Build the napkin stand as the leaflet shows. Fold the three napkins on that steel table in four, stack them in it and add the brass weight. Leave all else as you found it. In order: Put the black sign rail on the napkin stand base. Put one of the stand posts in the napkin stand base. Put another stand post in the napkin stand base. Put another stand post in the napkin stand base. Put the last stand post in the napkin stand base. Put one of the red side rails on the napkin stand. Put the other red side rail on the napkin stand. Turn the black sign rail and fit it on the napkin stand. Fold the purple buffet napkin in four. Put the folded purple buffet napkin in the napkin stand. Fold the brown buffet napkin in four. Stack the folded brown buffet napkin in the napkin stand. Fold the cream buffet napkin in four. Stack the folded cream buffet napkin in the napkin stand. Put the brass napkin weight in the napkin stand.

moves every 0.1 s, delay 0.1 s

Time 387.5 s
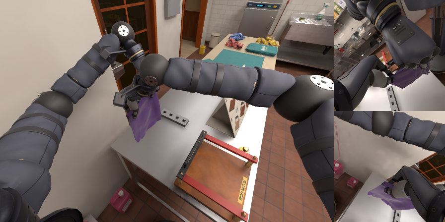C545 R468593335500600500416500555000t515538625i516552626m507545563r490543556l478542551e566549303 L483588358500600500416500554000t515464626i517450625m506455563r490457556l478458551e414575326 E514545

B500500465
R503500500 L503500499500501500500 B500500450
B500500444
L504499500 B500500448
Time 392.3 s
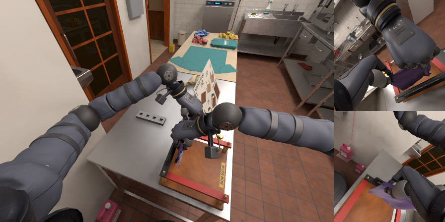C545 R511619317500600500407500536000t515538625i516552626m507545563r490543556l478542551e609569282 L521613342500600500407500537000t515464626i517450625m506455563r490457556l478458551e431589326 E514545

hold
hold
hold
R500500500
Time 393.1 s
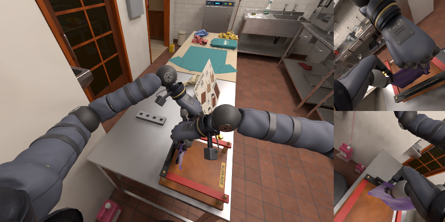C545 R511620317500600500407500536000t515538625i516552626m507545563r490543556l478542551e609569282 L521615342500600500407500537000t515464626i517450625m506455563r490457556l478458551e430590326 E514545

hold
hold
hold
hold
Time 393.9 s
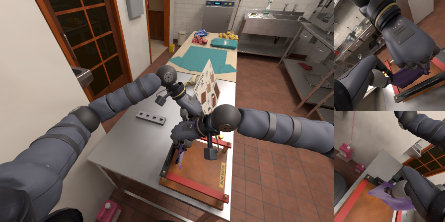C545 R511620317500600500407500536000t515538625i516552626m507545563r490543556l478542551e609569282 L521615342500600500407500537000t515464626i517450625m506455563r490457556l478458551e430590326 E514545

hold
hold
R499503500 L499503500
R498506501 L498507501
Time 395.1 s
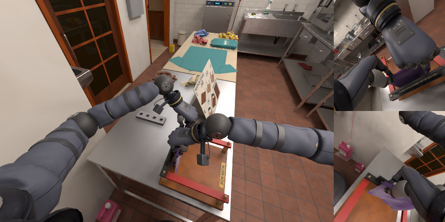C545 R509630318500600500407500536000t515538625i516552626m507545563r490543556l478542551e606575283 L519625343500600500407500536000t515464626i517450625m506455563r490457556l478458551e428594323 E514545

R503512499 L503513498
R505513498 L505512498
R508513497500500502500 L508512497501500501500
R511512496501500503500e510504489 L511512496501500502500
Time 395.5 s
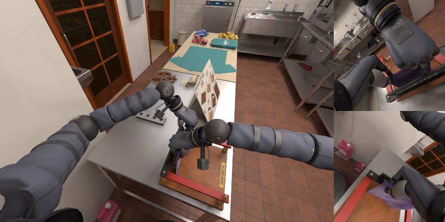C545 R510636317500600500407500536000t515538625i516552626m507545563r490543556l478542551e607579282 L520631342500600500407500536000t515464626i517450625m506455563r490457556l478458551e429597322 E514545

R512511495 L513512495501500503500
R513511495501500502500 L513511495501500503500
R513511494501500503500 L512511495501500503500
R513511495501500503500 L513512495502500502500
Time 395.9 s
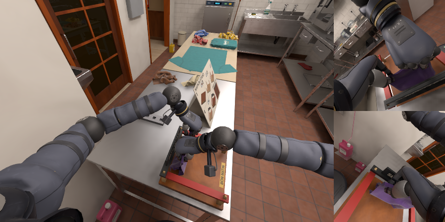C545 R515641316497600501407496536000t515538625i516552626m507545563r490543556l478542551e611581277 L525636341496600501407496536000t515464626i517450625m506455563r490457556l478458551e433599322 E514545

R513511495501500503500 L514513495502500502500
R514512495501500503500 L514513494501500503500
R514512494501500503500 L513513494501500503500
R514512494501500503500 L514512494501500503500
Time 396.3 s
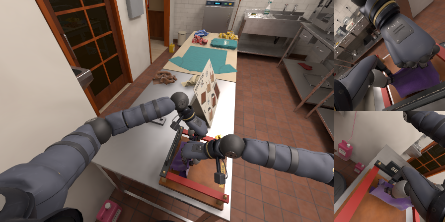C545 R520646313492600503407491536000t515538625i516552626m507545563r490543556l478542551e616583270 L531642338492600503407492536000t515464626i517450625m506455563r490457556l478458551e440600322 E514545

R514512494501500503500 L514513494501500503500
R514512495501500503500 L513513495502500503500
R513512495501500503500 L513513495502500503500
R513512495501500503500 L514513495501500503500
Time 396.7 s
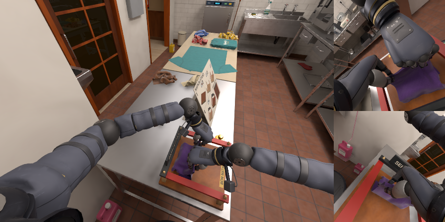C545 R526651311487599505408487536000t515538625i516552626m507545563r490543556l478542551e620584263 L536648336487599505408487536000t515464626i517450625m506455563r490457556l478458551e446601322 E514545

R514511495501500503500 L514512495501500502500e516499500
R513510495501500503500 L513511494501500502500
R512510495501500503500 L512510495501500503500
R511509495501500502500 L511510495501500503500
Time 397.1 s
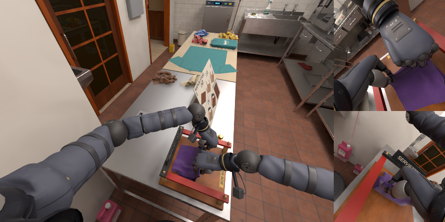C545 R532656309483598506408482536000t515538625i516552626m507545563r490543556l478542551e623585257 L542653334484598506408482536000t515464626i517449625m506455563r490457556l478458551e453601321 E514545

R511508495501500502500 L511509495502500503500
R511508495501500503500e505500489 L511509495502500503500
R512508496501500503500 L511509496501500502500
R512508496501500503500 L512509496501500502500
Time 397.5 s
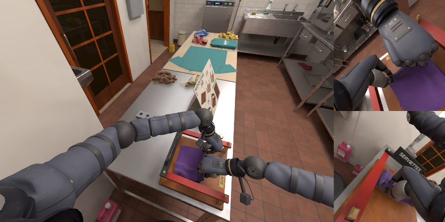C545 R537660307479597508409478535000t515538625i516552626m507545563r490543556l478542551e626586252 L547657332479597509409477535000t515464626i517449625m506455563r490457556l478458551e460602320 E514545

R511508496501500503500 L512510495501500503500
R511507495501500503500 L512509495501500503500
R512508495501500503500 L511509495501500503500e516495498
R511508496501500503500 L511509495502500502500e516491500
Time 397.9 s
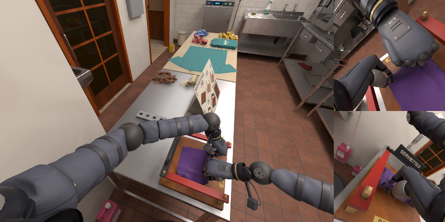C545 R541663305475596509410473535000t515538625i516552626m507545563r490543556l478542551e627588245 L552661330475596510410473535000t515464626i517449625m506455563r490457556l478458551e467602317 E514545

R509506497501500502500 L509507497501500502500e513491500
R506504498501500501500 L506505498e510494500
R503502499 L503502499
L501500500501500500500
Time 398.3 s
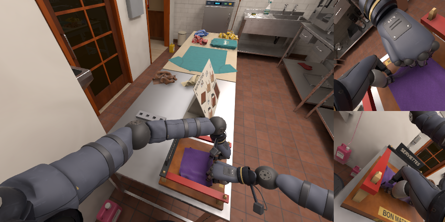C545 R545666304472595511411469535000t515538625i516552626m507545563r490543556l478542551e627591240 L556665328472595511411470535000t515464626i517449625m506455563r490457556l478458551e473598317 E514545

hold
hold
hold
hold
R502501499501500501500 L501501499500500501500
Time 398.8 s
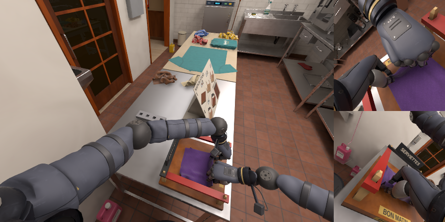C545 R546666303472595511411470535000t515538625i516552626m507545563r490543556l478542551e627591240 L556665328471595512411469535000t515464626i517449625m506455563r490457556l478458551e474598317 E514545

R504502498501500502500 L503503499500500502500
R505503498501500503500 L505503498501500502500
R504502498 L505503498501500502500
R502502499
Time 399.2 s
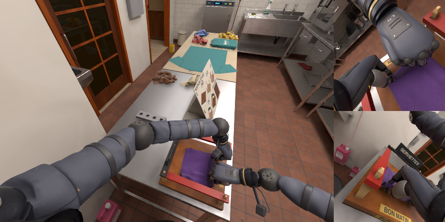C545 R547667303469594512412467534000t515538625i516552626m507545563r490543556l478542551e627593237 L557666328470594512412467534000t515464626i517449625m506455563r490457556l478458551e476598316 E514545

R501501500 L500501500
hold
hold
hold
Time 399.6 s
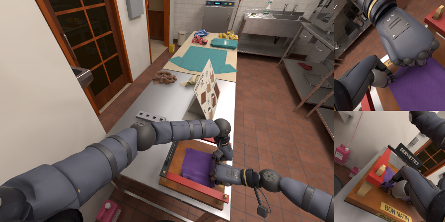C545 R548667303469594512412466534000t515538625i516552626m507545563r490543556l478542551e627593236 L558666328469594512412466534000t515464626i517449625m506455563r490457556l478458551e478598316 E514545

hold
hold
Rt502517493i503484493m500499502r500499502l500500501 L500500500t501489496i501508497m500501503r500501502l500501501
Rt501504497i501499498m500499506r500498506l500499503 Lt501498498i500497500m500502507r500502506l500501503
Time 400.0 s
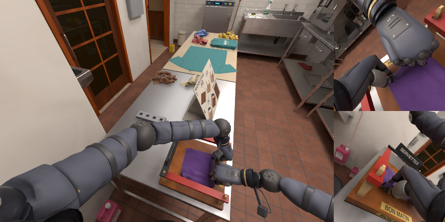C545 R548667303469594512412466534000t515538625i516552626m507545563r490543556l478542551e627593236 L558666328469594512412466534000t515464626i517449625m506455563r490457556l478458551e477598316 E514545

Rt500494499i499509500m500499510r500499506l501498507 Lt500504499i498489500m500501507r500503507l501503506
Rt500493500i499511500m500500509r500498508l501498504 Lt500505499i498486500m500500506r500501507l501502507
Rt500492500i498511500r500499505 Li498487499m500500506
Rt500496500i499505500l500500502 Li499495500m500501503r500500502
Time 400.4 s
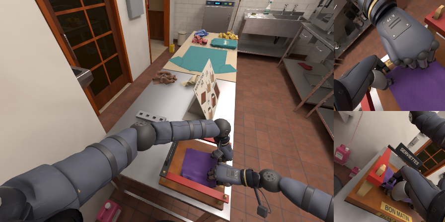C545 R548667303469594512412466534004t515533624i516561625m507544573r490540564l478540557e627593236 L558666328468594512412466534004t515468624i516440625m506456571r490460564l479461558e477598316 E514545

Rt500499500i500501500r500500501 Lm500500502r500500502
Ri500499500 Lr500500501
Rl501500501 Lt500499500i500501500
Rt500501500
hold
Rl500499501
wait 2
R502499499 L502500499
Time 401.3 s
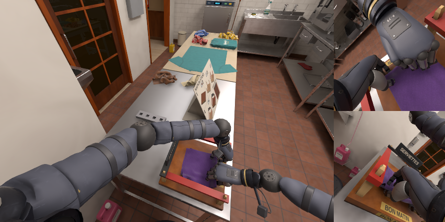C545 R548667303469594512412466534007t515531624i515563625m507544574r490540566l479539559e627593236 L558666328469594512412466534006t515468624i515437626m506457574r490460566l479461559e477598316 E514545

R504499498 L504499498
R507499497 L507499497
R509498496 L509498496
R510497496 L510498496
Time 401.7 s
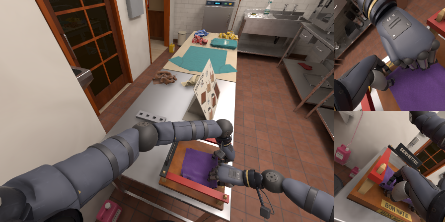C545 R550667302469594512412466534007t515531624i515563625m507544574r490540566l479539560e628592235 L560666327468594512412466534006t515468624i515437626m506457574r490460566l479461559e479598315 E514545

R510496496 L510497496
R508492496 L509493497
R507486497499500499500 L507486497500500499500
R504479499499500498500e507482499 L503480498499500498500
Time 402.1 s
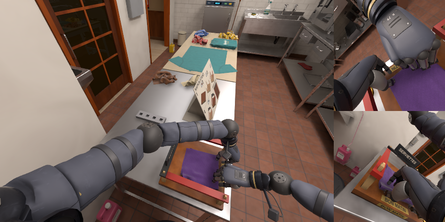C545 R554664300469594512412466534007t515531624i515563625m507544574r490540566l479539560e629590231 L564663325469594512412466534006t515468624i515437626m506457574r490460566l479461559e483596313 E514545

R501475500499500497500 L501475500499500497500e492486512
R499472500499500497500 L500473501499500497500e491482514
R499472500499500497500 L499473500499500497500e492485512
R500473500499500497500 L499473499498500497500e492487510
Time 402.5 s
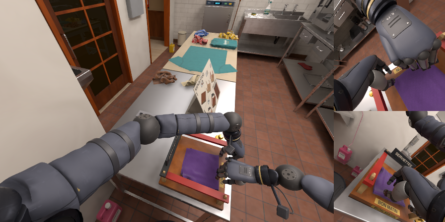C545 R555653300473596511411471535007t515531624i515563625m507544574r490540566l479539560e632582231 L565653325473596511411470535006t515468624i515437626m506457574r490460566l479461559e481591317 E514545

R500472500499500497500 L500472500498500497500e492486509
R499468500498500496500 L499468501498500496500e490480512
R497464501497500495500 L498464501498500495500e488475514
R496462501497500494500 L496462501498500494500e485474514
